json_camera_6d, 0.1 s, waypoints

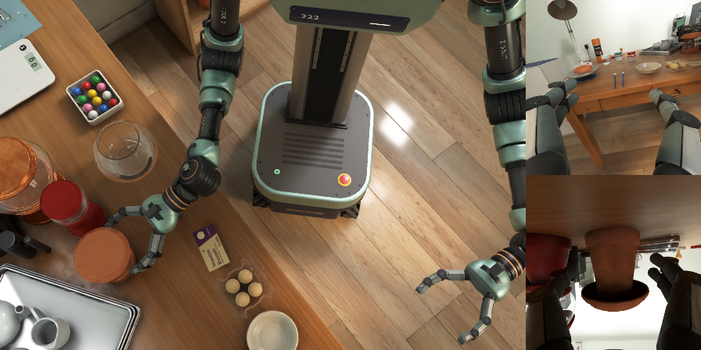R -307 159 1120, -74 66 15, 61 74 -28, 103, tips 0 -61 146, 12 59 147, -12 59 147. L 366 277 1020, -82 55 -12, -53 -68 50, 102, tips 0 61 146, 12 -59 147, -12 -59 147. Camera 1162, 0 -35 -94
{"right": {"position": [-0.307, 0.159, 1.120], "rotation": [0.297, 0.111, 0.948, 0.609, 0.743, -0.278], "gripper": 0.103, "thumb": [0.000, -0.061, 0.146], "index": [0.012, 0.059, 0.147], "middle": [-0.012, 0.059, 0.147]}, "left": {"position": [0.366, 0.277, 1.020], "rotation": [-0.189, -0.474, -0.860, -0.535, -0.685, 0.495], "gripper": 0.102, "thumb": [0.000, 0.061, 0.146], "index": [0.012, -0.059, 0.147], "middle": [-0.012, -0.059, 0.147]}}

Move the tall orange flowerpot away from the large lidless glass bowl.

{"right": {"position": [-0.325, 0.174, 1.123], "rotation": [0.298, 0.103, 0.949, 0.611, 0.744, -0.272], "gripper": 0.101, "thumb": [0.000, -0.058, 0.147], "index": [0.012, 0.057, 0.147], "middle": [-0.012, 0.057, 0.147]}, "left": {"position": [0.367, 0.277, 1.020], "rotation": [-0.189, -0.476, -0.859, -0.535, -0.684, 0.496], "gripper": 0.088, "thumb": [0.000, 0.055, 0.146], "index": [0.012, -0.048, 0.147], "middle": [-0.012, -0.048, 0.147]}}
